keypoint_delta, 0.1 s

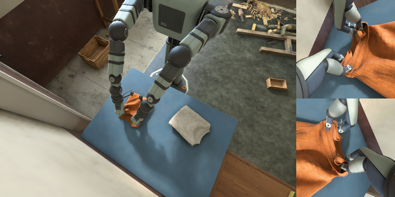R -203 881 268, 1 99 17, -6 17 -98, 0, tips 14 35 105, 19 44 106, 4 42 106, -11 39 102. L -100 878 211, 15 98 9, 84 -18 52, 0, tips 15 -34 104, 17 -47 106, 6 -45 105, -11 -40 103. Base. Camera 1748, -4 93 37, 100 5 0

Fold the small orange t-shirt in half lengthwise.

R501498506497502492497500491t499499500i499501499m499503499r500507501 L505498502496502499489501494t498503500i501499499m498497500r500491500
